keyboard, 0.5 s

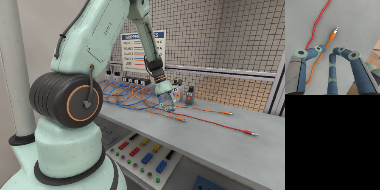R 144 306 626, 34 90 -27, -53 -5 -84, 14, tips 0 -26 147, 9 4 146, -8 5 146. Base. Camera 366, -1 34 94, 100 2 0

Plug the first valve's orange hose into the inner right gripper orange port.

> d15 f42 s9 i3 e3 j5
